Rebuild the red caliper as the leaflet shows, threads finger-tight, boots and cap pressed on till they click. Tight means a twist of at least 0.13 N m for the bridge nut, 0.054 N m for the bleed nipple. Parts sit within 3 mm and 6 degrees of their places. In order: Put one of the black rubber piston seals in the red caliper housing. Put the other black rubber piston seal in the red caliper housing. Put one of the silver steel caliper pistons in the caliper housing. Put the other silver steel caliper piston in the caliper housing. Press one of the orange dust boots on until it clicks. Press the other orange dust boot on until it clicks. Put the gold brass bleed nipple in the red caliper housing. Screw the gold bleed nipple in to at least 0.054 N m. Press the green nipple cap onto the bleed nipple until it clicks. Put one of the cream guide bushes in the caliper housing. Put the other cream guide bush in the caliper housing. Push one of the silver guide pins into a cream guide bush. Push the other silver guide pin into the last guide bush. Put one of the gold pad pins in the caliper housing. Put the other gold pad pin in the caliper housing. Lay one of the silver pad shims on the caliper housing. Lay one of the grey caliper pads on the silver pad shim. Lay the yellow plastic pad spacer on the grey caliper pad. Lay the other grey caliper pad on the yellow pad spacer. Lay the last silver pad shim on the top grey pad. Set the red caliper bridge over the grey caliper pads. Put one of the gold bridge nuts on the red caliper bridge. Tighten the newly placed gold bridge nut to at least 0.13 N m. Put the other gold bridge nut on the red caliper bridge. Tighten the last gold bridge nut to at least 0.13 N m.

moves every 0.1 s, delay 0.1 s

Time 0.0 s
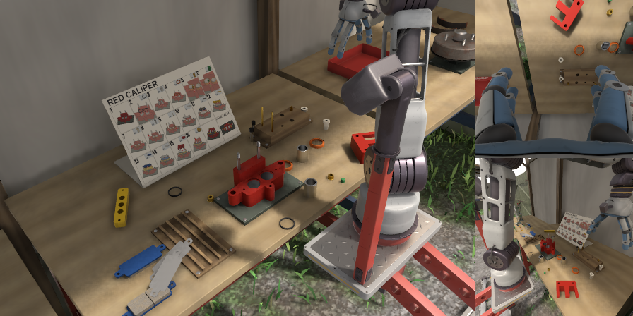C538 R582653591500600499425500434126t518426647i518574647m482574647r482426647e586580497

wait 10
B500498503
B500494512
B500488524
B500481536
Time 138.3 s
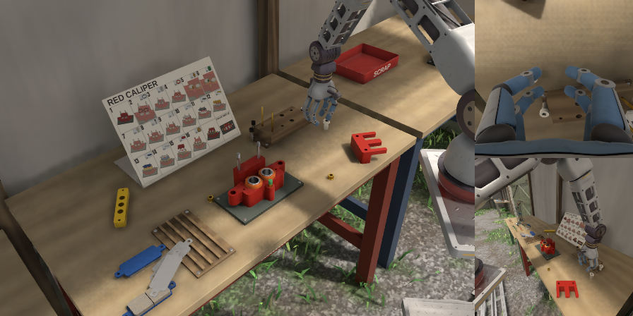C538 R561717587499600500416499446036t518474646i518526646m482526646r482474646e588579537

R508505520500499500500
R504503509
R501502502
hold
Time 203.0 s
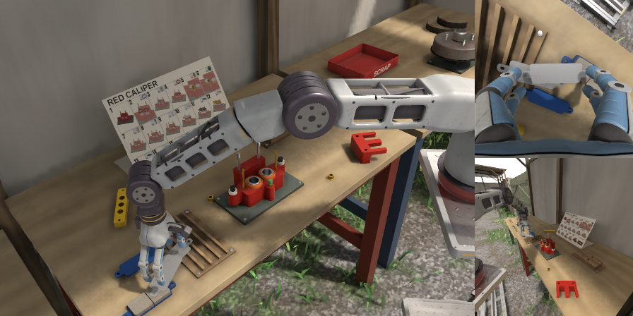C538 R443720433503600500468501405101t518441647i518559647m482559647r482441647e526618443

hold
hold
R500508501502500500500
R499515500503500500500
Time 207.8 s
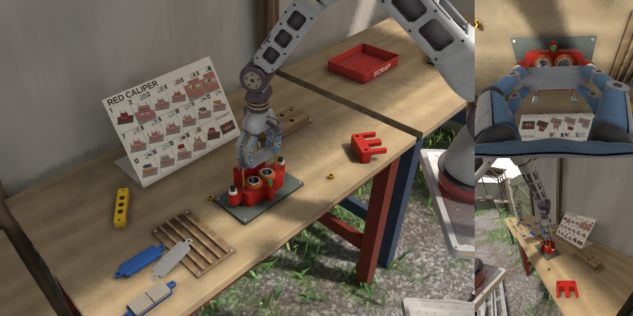C538 R505695507500600500425500434084t519449647i518549647m482550647r482447647e560558484

hold
R499501500
R500502500
R500504500
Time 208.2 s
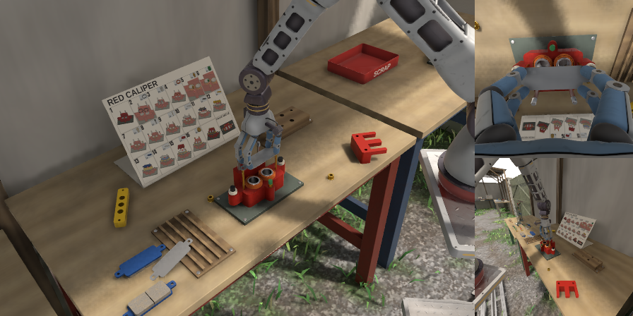C538 R505696507501600500424500435084t519449647i518549647m482550647r482447647e559559484

R500505500
R500505500
hold
hold
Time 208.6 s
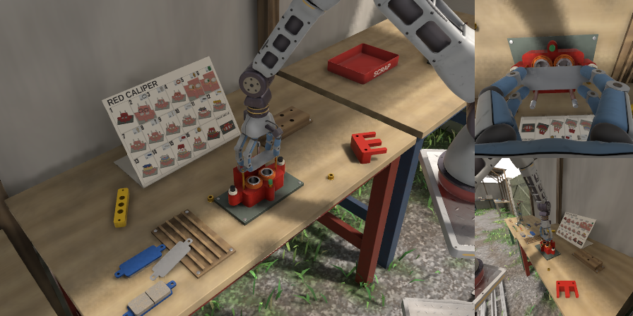C538 R505698507500600500424500435084t519449647i518549647m482550647r482447647e558561485

hold
R500507500
R500514500
R500518500
R500518500500500501500
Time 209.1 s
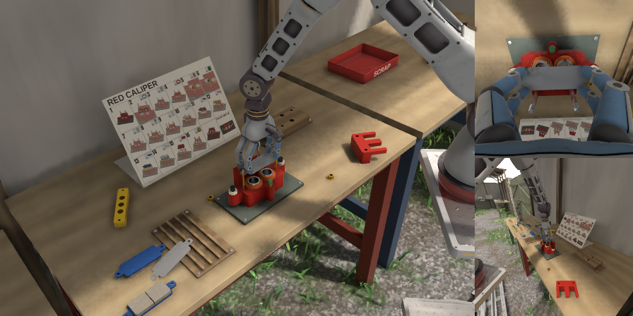C538 R505701507501600500424501435084t519449647i518549647m482550647r482447647e557562485

R500520500
R500519500
R500516500
R500511500
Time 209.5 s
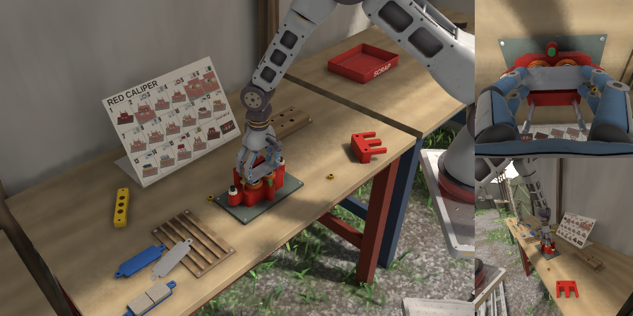C538 R505709507500600500424500435084t519449647i518549647m482550647r482447647e553568487

R500506500
R500502500
hold
hold
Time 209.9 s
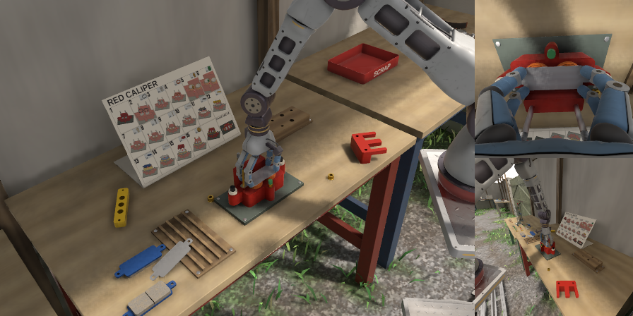C538 R505713507500600500424500435084t519449647i518549647m482550647r482447647e551570488

hold
Rt500519499i500466495m500466495r500537495
Rt500510500i500482500m500482500r500521500
Rt500499500i500500501m500500501r500503501
Rt500495500i500506500m500506500r500497500
Rt500494499i500508499m500507499r500496499
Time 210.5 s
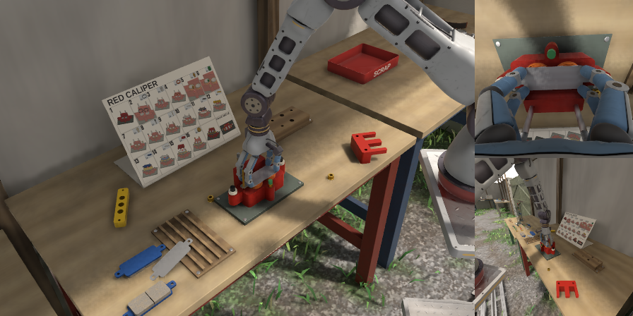C538 R505712507500600500424500435084t519449647i518550647m482550647r482448647e551570488

Rt500494499i500508499m500507499r500495499
Ri500503499m500503499
Rt500499500m500501500r500499500
Rt500501500i500499500
hold
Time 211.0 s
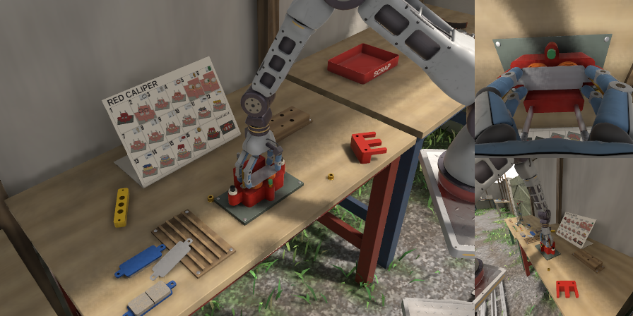C538 R505713507500600500424500435098t519443646i518557646m482556646r482443646e551570488

R500496500
R500488500
R500477500
R500467500
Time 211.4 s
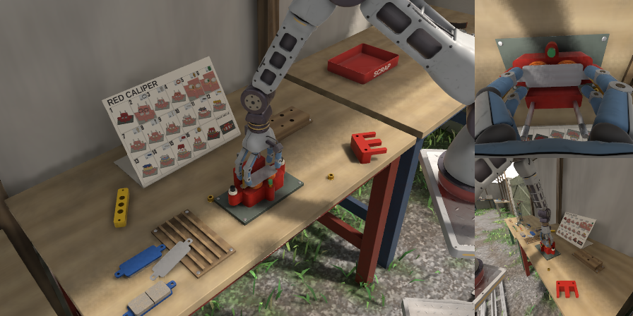C538 R505709507500600500424500435096t519444646i518556646m482556646r482443646e553568487

R500461500
R500460500
R500466500
R500476500
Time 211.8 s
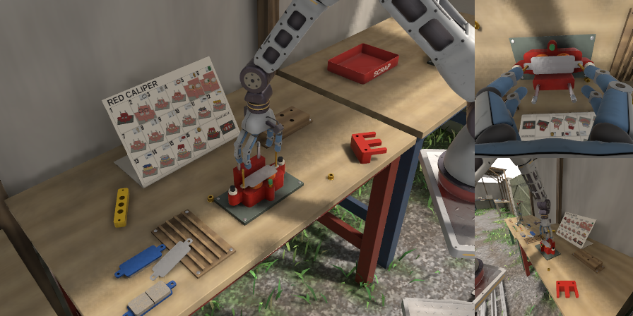C538 R505693507500600500424500435096t519444646i518556646m482556646r482443646e560558484

R500486500
hold
hold
R500500500
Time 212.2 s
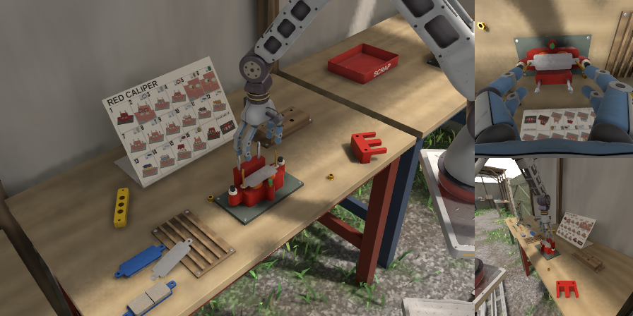C538 R505688507500600500424500435096t519444646i518556646m482556646r482443646e564555483

hold
B502502500
B506506501
B512514503
B519522505
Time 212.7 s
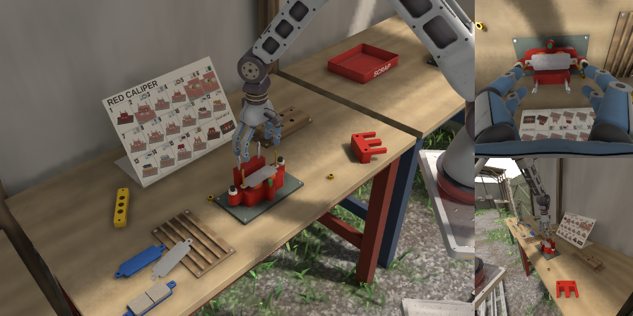C538 R503688505500600500424500435096t519444646i518556646m482556646r482443646e562555482

B526528506
B531534507
B536540509
B541544510
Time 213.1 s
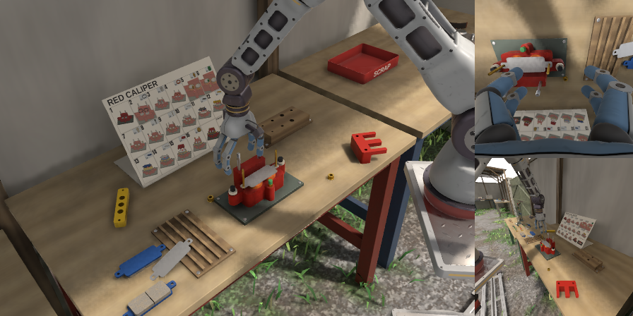C538 R489688490500600500425500434096t519444646i518556646m482556646r482443646e551555469

B544546510
B546548510
B547549511
B548549511
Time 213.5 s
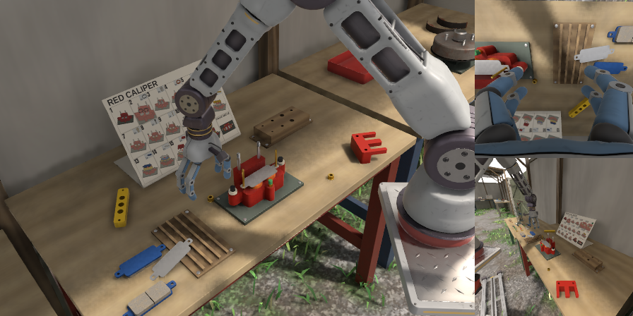C538 R466688466500600500427500431096t519444646i518556646m482556646r482443646e529555448

B548548511
B546545510
B543542510
B539538509
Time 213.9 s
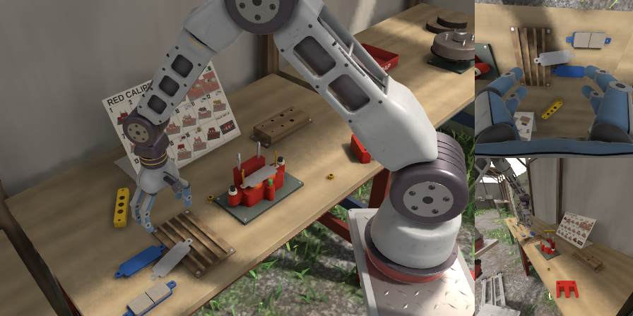C538 R443688442500600500429500429096t519444646i518556646m482556646r482443646e506555425

B535533508
B530527506
B523521505
B516515504
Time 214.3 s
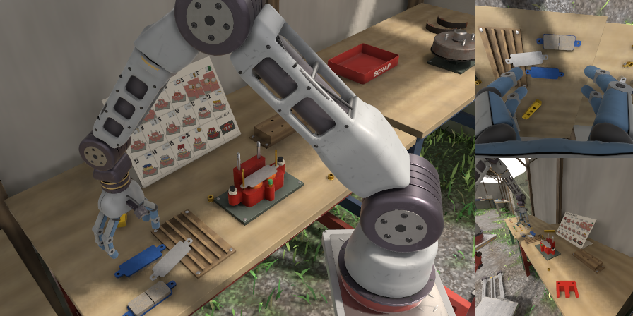C538 R427688425500600500431500428096t519444646i518556646m482556646r482443646e490555408

B509508502
hold
hold
hold
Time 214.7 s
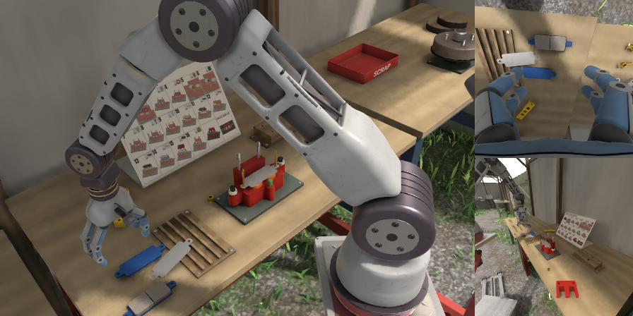C538 R424688421500600500431500427096t519444646i518556646m482556646r482443646e485555403

hold
hold
R502501499t500497500i500503500m500503500r500497500
R505506497500501500500t500494500i500507500m500506500r500494500
R508522495500502500500t500491500i500510500m500509500r500491500
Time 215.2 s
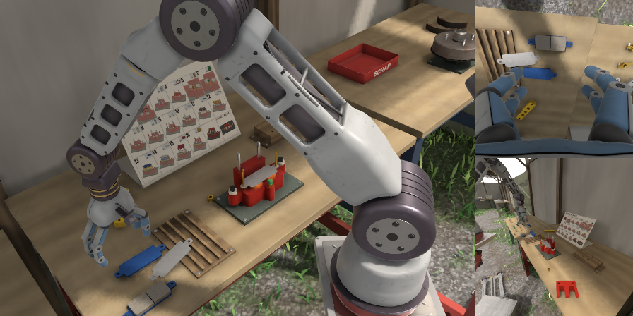C538 R425688420500600500431500427099t519442646i518557646m482558646r482442647e485555403

R510540494500503500500t500493500
R512552493500504500500i500504500
R514556492500504500500
R513553492500503500500
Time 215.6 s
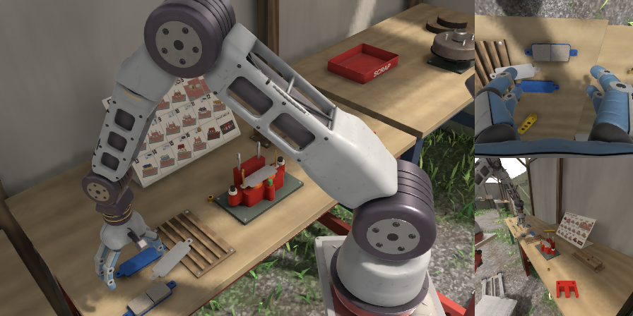C538 R429706418500600500428500431115t519434646i518566646m482565647r482434647e479561404

R512546493500502500500
R508533496500502500500
R505522498
R502511499
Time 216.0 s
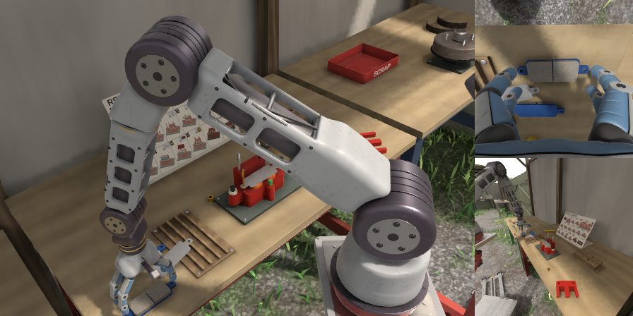C538 R433723415500600500426500433116t519434646i518566646m482566647r482434647e470573405

hold
hold
hold
R501506500
R502511500500500501500
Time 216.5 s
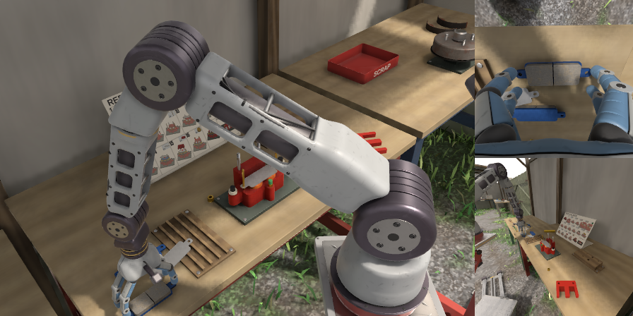C538 R434725415500600500425500433116t519434646i518566646m482566647r482434647e469575405

R501513500
R501510500
R500506500
hold
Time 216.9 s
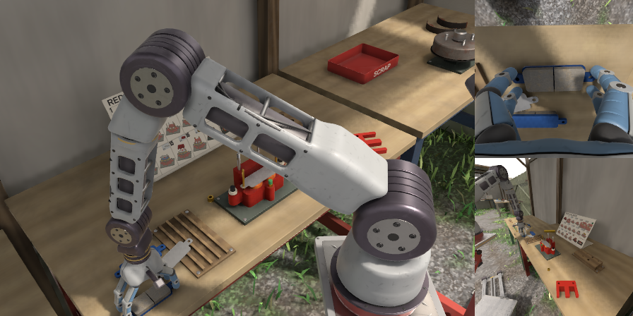C538 R434730415500600500425500433116t519434646i518566646m482566647r482434647e466578406

hold
Rt500505500i500496500m500496500r500504500
Rt500508500i500492500m500493500r500507500
Rt500511500i500489500m500490500r500510500
Rt500510500i500489500m500489500r500511500
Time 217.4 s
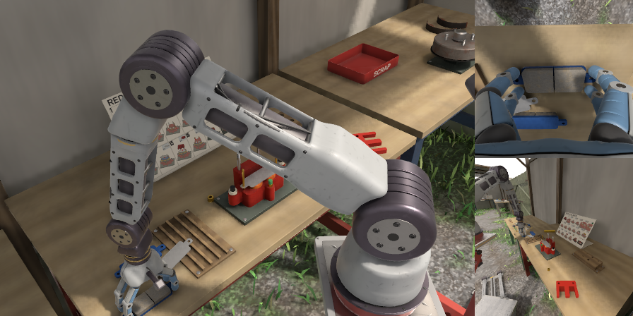C538 R434730415499600500425500433105t519440646i518561646m482561647r482439647e466579406

Ri500489500m500489500r500511500
Rt500494500i500498500m500499500r500501500
Rt500501501i500489501m500490501r500509501
Rt500509502i500480501m500481501r500520501
Rt500516502i500472500m500472500r500529500
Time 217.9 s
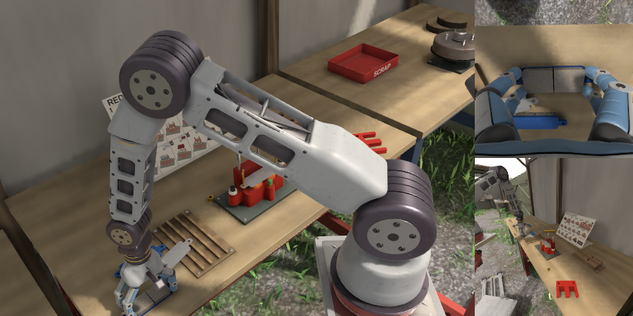C538 R434730415500600500426500433098t519441647i518555646m482555646r482444646e466579406

Rt500515501m500474499
Ri500474499r500529499
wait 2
R501490501
R504480505
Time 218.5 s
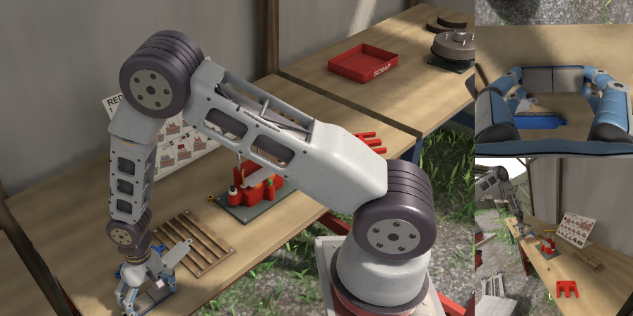C538 R434730415500600500425500433094t519443647i518553647m482553647r482444646e466579406

R513473519
R523472533
R530470543
R533471546
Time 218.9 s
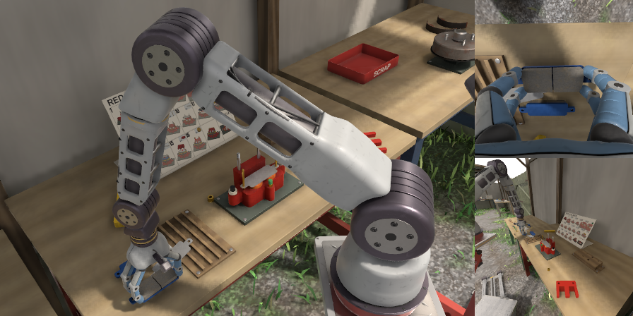C538 R440720422499600500425499433094t519443647i518553647m482553647r482444646e474570410

R534471548
R534471548
R533471547500501499500
R533472547
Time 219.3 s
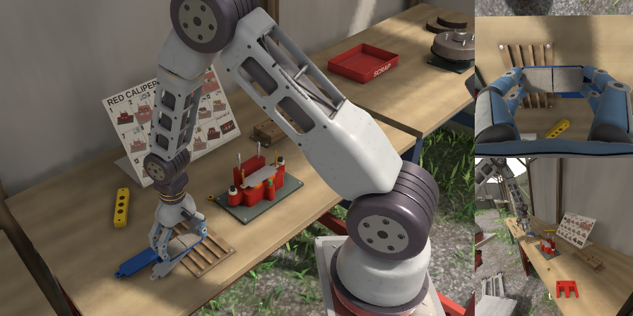C538 R455708442499600500426499433094t519443647i518553647m482553647r482444646e489559422

R534473548
R535475549
R535478550
R535481551
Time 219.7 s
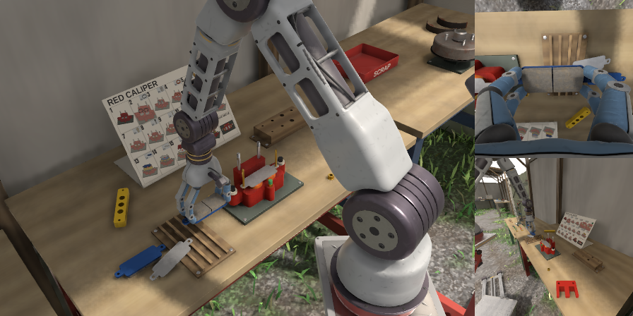C538 R471697462499600499425499434094t519443647i518553647m482552647r482444646e505551430

R536485551
R536489552
R537494552
R537497552
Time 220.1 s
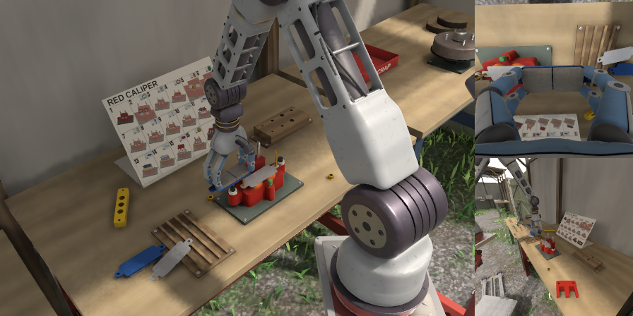C538 R487690483499600499425499434094t519443647i518553647m482552647r482444646e517550439

R534499549
R530501543
R520507528501501499500
R511512514
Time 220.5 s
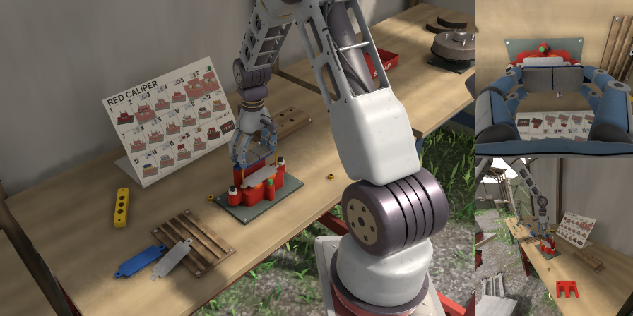C538 R502690503499600499425499434094t519443647i518553647m482552647r482444646e526554449

R503509505
hold
hold
hold
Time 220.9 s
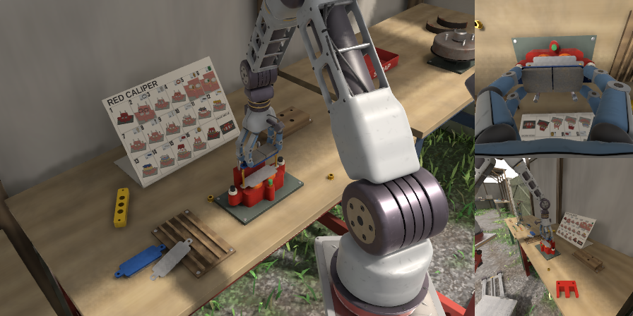C538 R505694507500600500424500434094t519443647i518553647m482552647r482444646e527557453

R499502498
R498504497
hold
R500500499
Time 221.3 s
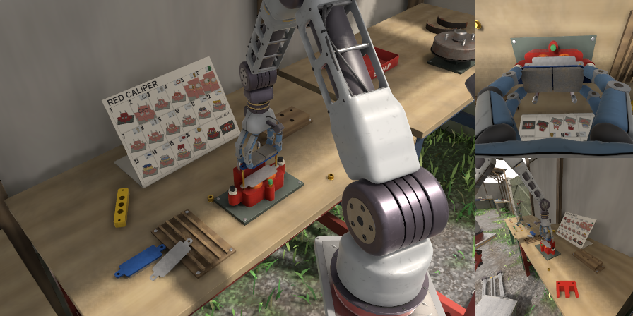C538 R505695507500600500424500434094t519443647i518553647m482552647r482444646e527557453

R500502500
R500504500
R500504500
R500504500
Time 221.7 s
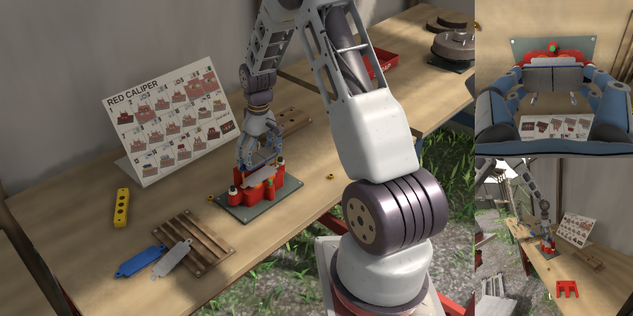C538 R505696507500600500424500435094t519443647i518553647m482552647r482444646e526558454

hold
hold
hold
R500505500
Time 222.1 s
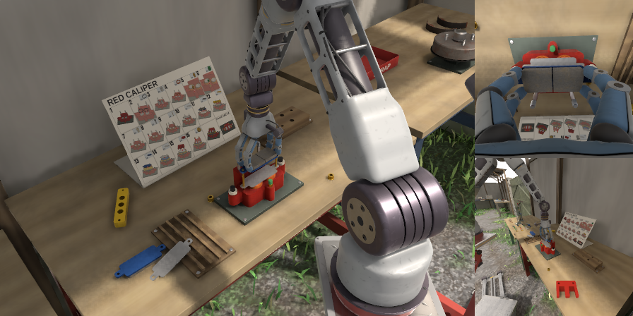C538 R505697507500600500424500435094t519443647i518553647m482552647r482444646e526559454

R500512500
R500517500
R500518500
R500519500
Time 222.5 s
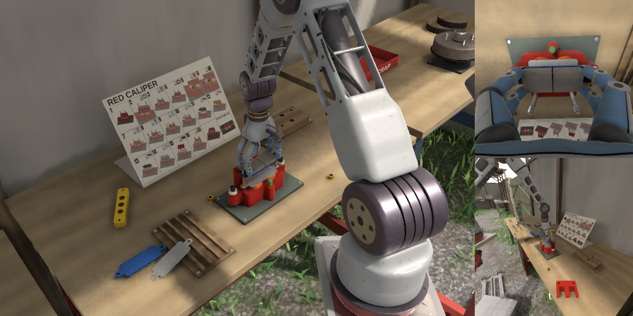C538 R505702507500600500424500435094t519443647i518553647m482552647r482444646e525561457

R500518499
R500515500
R500510500
R500505500
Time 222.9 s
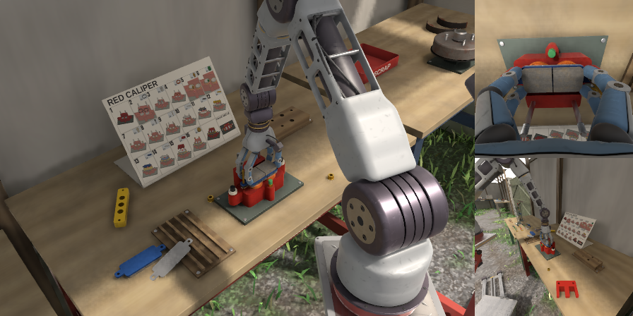C538 R505710506500600500424500435094t519443647i518553647m482552647r482444646e523567461

hold
hold
hold
Rt500507501i500487501m500488501r500515501
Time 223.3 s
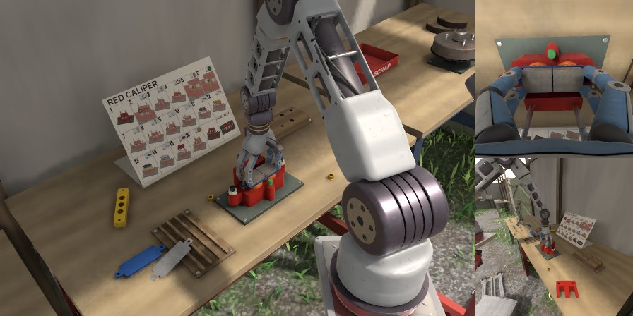C538 R505711506500600500424500435095t519442647i518554647m482553647r482443647e523567461

Rt500499500i500500501m500500501r500500501
Ri500501500m500501500r500499500
R500501500
Rt500499500i500500499m500500499r500499500
Ri500501500m500501500
Rt500495500i500505500m500505500r500496500
Rt500494499i500508500m500508500r500495500
Rt500497499i500505500m500506500r500497500
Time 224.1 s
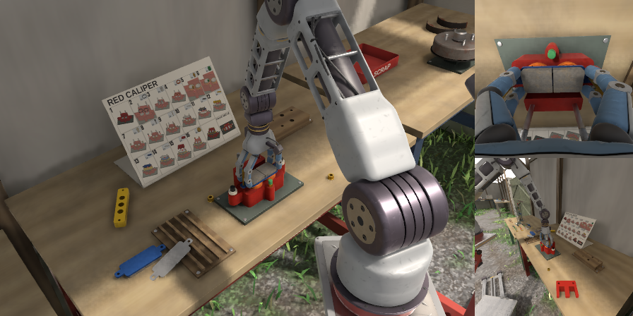C538 R505712506500600500424500434103t519438647i518558647m482557647r482440647e523568461

Rt499500500r500499500
hold
Rt500501500
R500494500t500501500
R500484500
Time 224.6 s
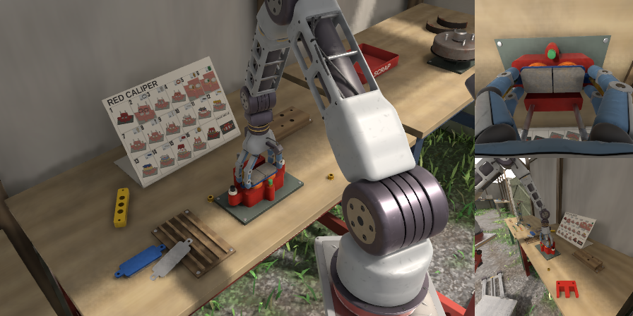C538 R505711506500600500424500435108t518437647i518562647m482562647r482437647e523568461

R500474500
R500468500
R496462499
R490458499499501500500
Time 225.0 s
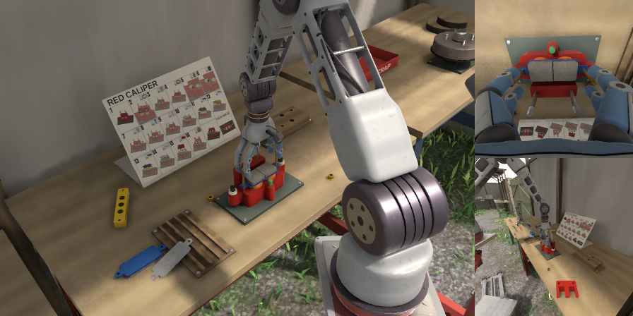C538 R505700506500600500424500435108t518438647i518562647m482562647r482437647e525561456

R475463497499504500500t500503500i500497500m500497500r500503500
R455476494500508500500t500507500i500493500m500494500r500507500
R441489492500510500500t500510500i500490500m500490500r500510500
R437498492500510500500t500510500i500489500m500489500r500511500
